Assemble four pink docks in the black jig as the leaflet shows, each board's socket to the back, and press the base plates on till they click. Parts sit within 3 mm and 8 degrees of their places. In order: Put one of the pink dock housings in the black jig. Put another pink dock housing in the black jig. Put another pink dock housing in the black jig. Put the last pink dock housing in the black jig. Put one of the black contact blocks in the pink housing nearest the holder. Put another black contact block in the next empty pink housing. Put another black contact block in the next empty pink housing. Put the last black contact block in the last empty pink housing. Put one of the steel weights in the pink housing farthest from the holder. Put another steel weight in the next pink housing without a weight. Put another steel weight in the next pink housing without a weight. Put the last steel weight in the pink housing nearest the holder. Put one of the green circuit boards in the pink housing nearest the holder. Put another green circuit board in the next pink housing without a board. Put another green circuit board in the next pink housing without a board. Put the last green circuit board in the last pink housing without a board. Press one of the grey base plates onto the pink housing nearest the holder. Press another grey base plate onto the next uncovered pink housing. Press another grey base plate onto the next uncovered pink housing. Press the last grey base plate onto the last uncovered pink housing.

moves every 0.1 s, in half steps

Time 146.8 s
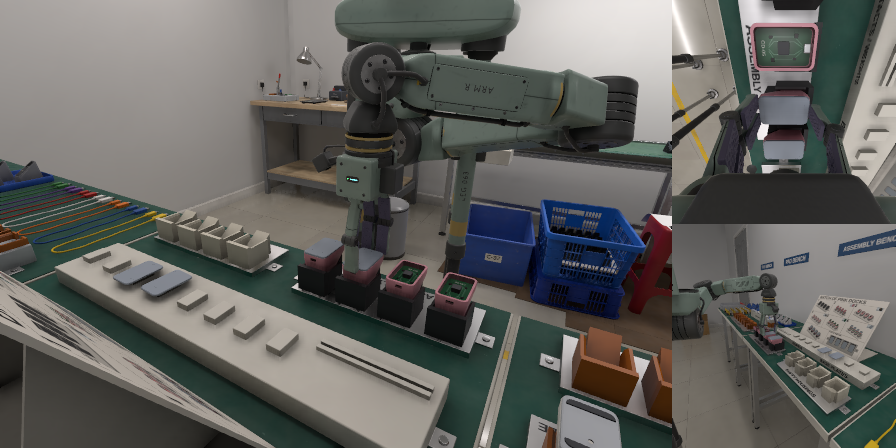C523 R510562370500600500447500415064e597515390

hold
R500514500
R500502500500500500510
R500498500500500500509
hold
hold
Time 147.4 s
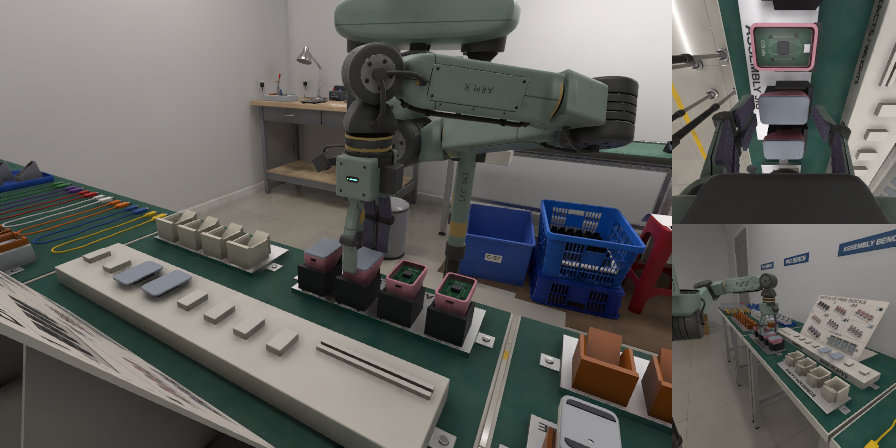C523 R510562370500600500447500415073e597515390

R499498499
R490486499
R473476500
R436478501
R401488504
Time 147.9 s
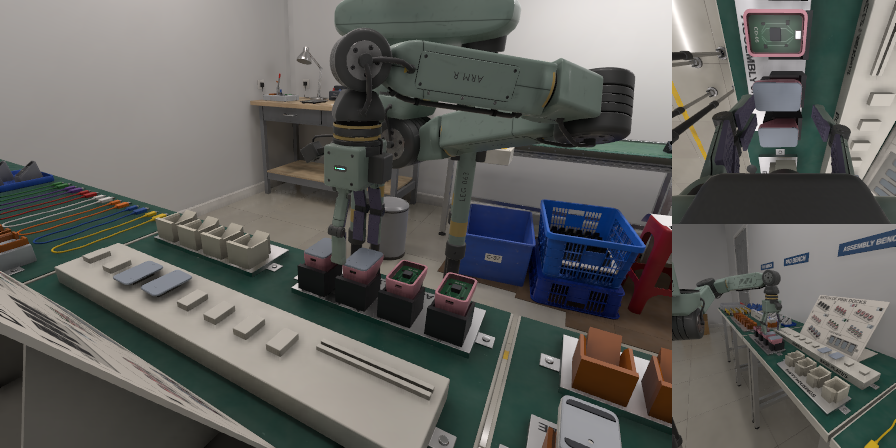C523 R504558370500600500447500415073e592511386

R378496505
R377498503
R374500503
R371500503500500500503
R370500502
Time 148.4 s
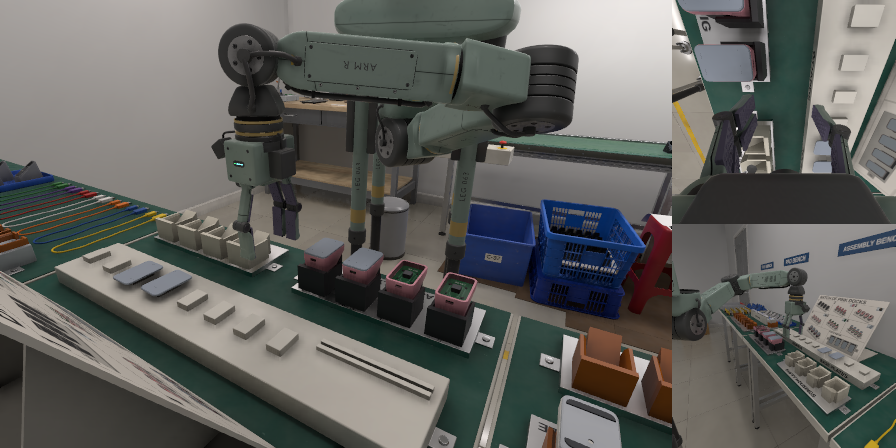C523 R471557371501600500447501415074e560506374

R370500502
R371502503
R374502503
R377502503
R385504503
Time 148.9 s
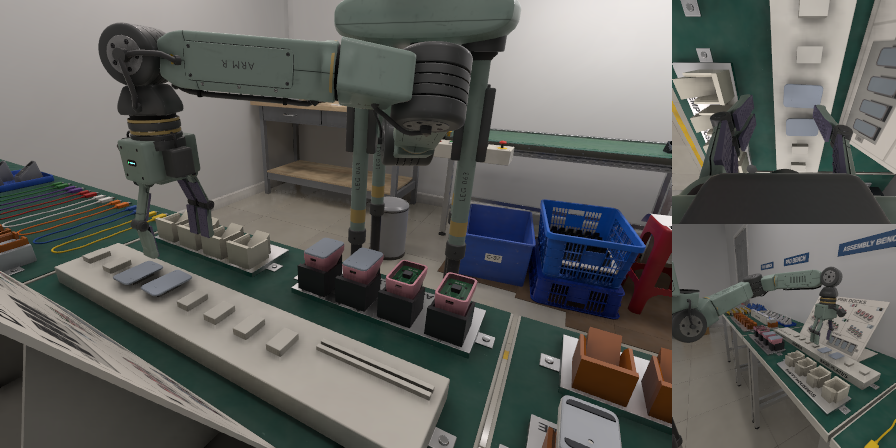C523 R437557373501600501447501415076e526506372

R412514501
R438524500
R466526498
R487520499
R499510499
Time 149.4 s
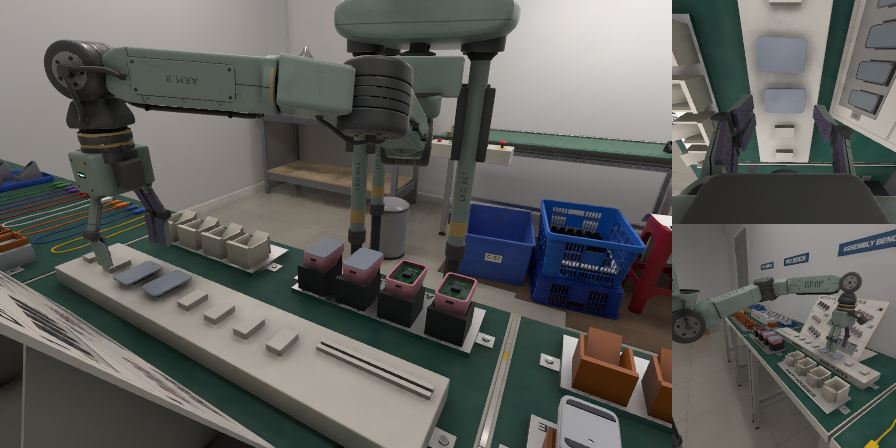C523 R423562373501600500447501415076e512509374

hold
hold
hold
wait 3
R500510500
R500518500
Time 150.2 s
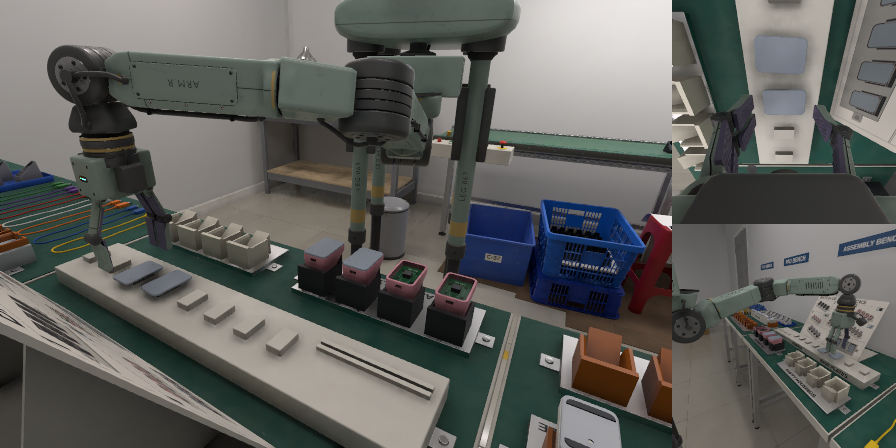C523 R423564373500600500447500415076e513509374

R500528500
R500530500
R500526500
R499516499
R500508500
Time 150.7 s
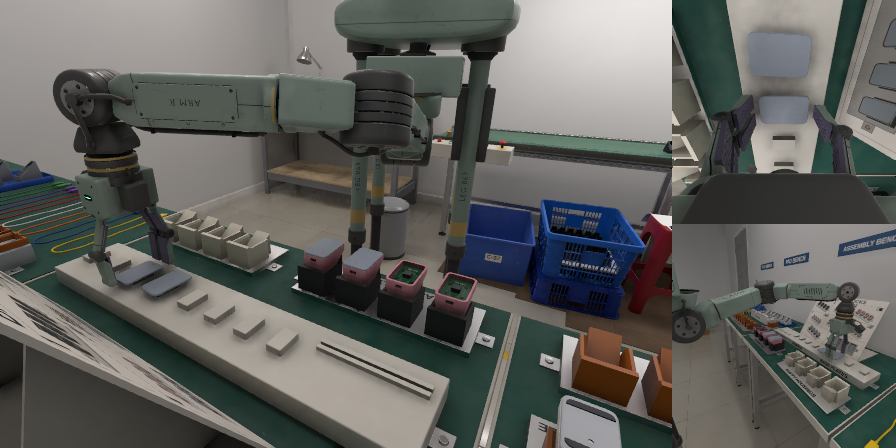C523 R422569373500600500447500415076e513512373

hold
hold
R501500499500498500480
hold
R500500500500500500500
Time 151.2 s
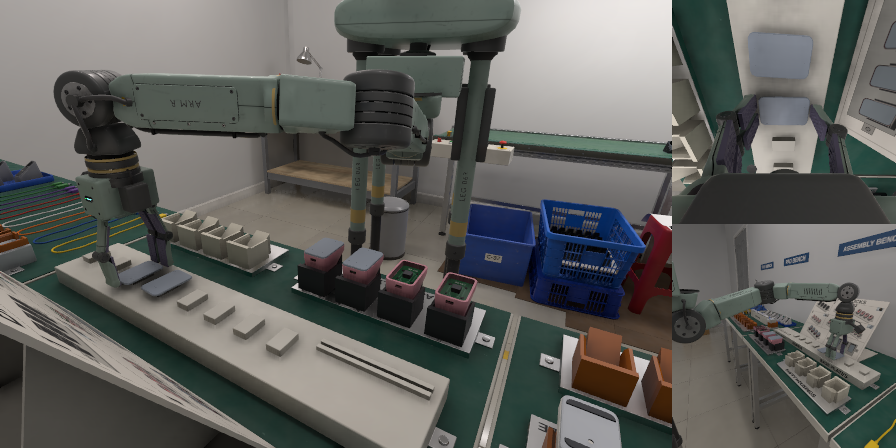C523 R423570373500600500448500415065e513512373

hold
hold
hold
hold
hold
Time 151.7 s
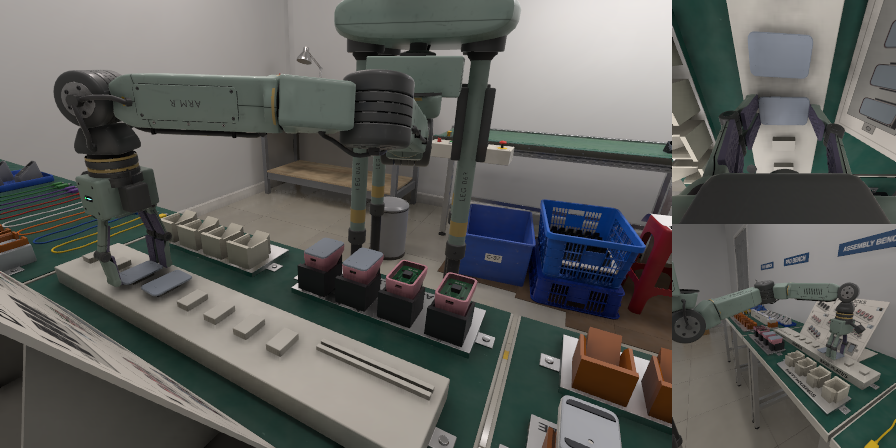C523 R423570373500600500448500415064e513512373

hold
hold
R500482500
R503462500
R513444498
R531438496
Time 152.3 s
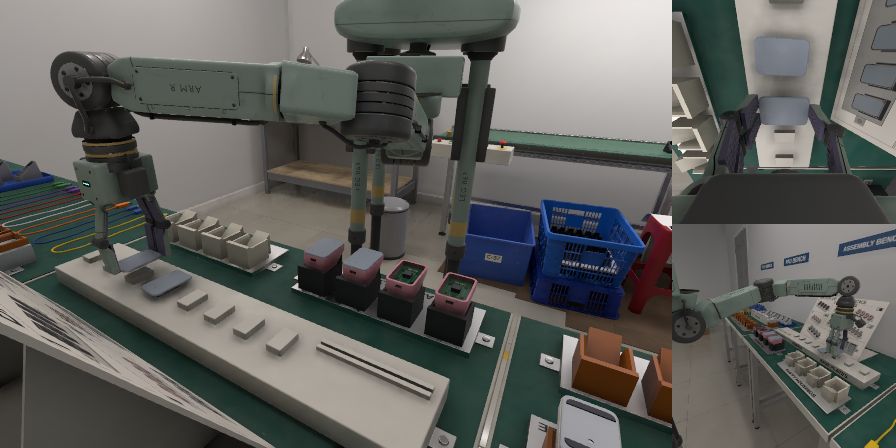C523 R424563373500600500448500415064e514509374

R568450492
R600474489
R623492485
R628500485
R627502487
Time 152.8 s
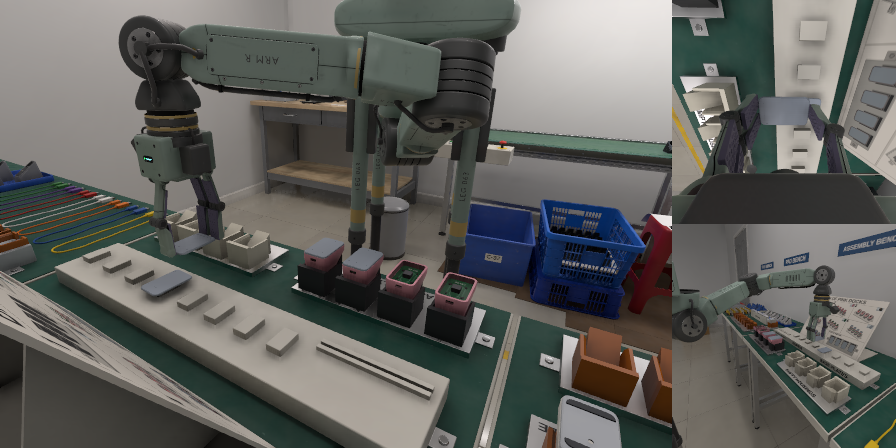C523 R450556369499600499448499415064e540504372

R624500487
R625500485
R628502485
R628502485
R625500485
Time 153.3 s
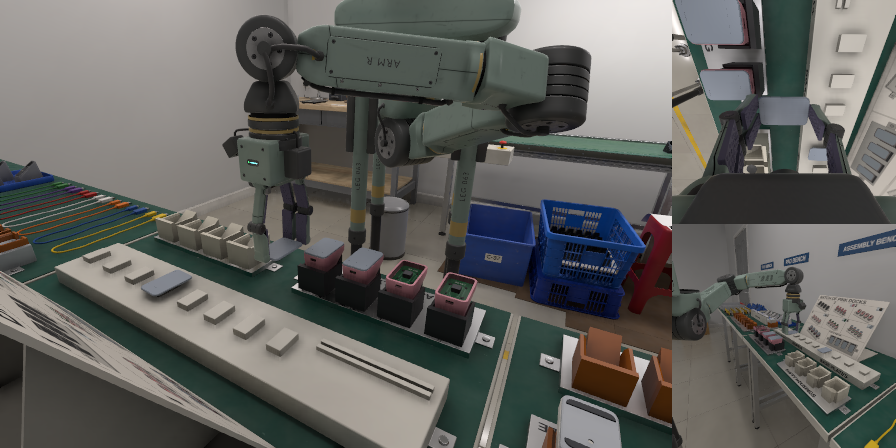C523 R483556366499600500448499415064e572507377

R627500487
R627502487
R624502487
R614502486
R596502488e563510556
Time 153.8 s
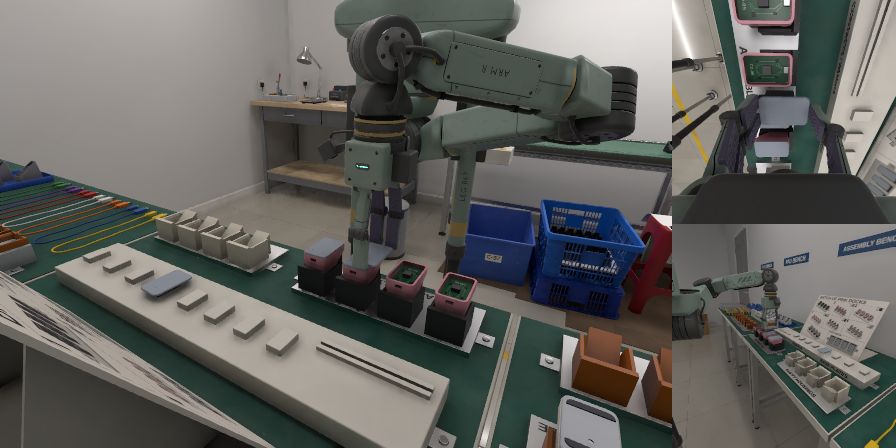C523 R516556362500600500448500415064e599513392

R569506493e544486552
R542510496e525480537
R521512498
R507508498
hold
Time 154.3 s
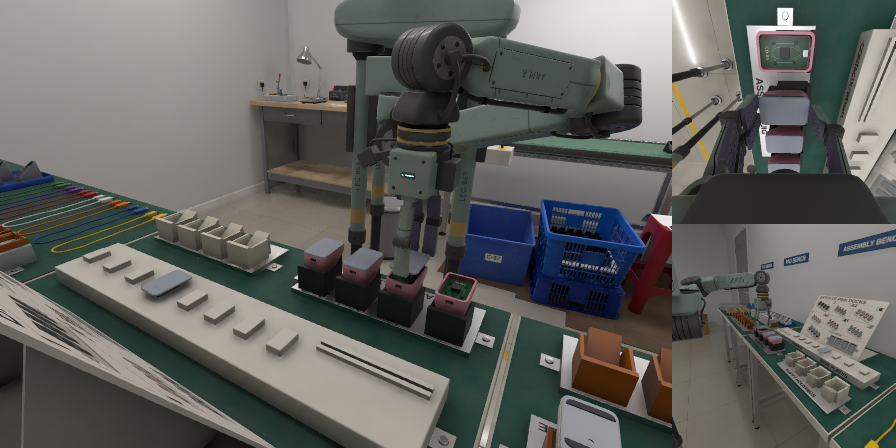C523 R526558361500600500448500415064e606511400

hold
hold
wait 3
R497508500
R494516500
R496518502
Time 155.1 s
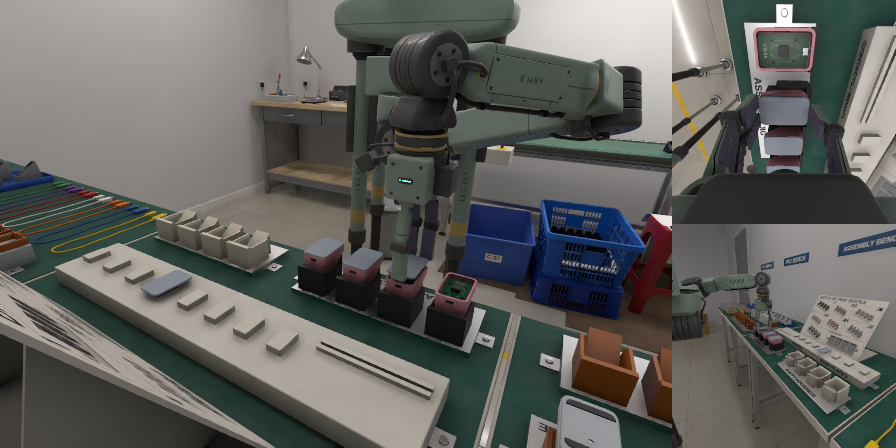C523 R525560361500600500448500415064e606512400

R500516500
R500514500
R500514500
R500516500
R500522500
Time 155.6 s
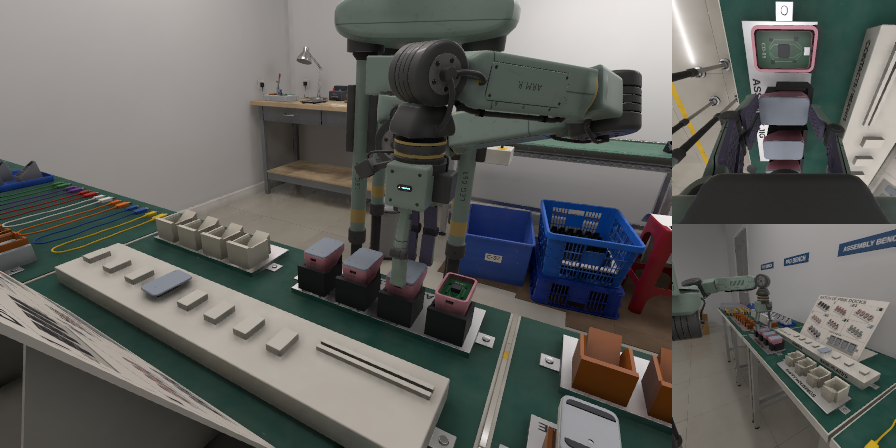C523 R525562361500600500448500415064e606513399

R500526500
R500530500
hold
hold
R500514500
R500502500501500499510
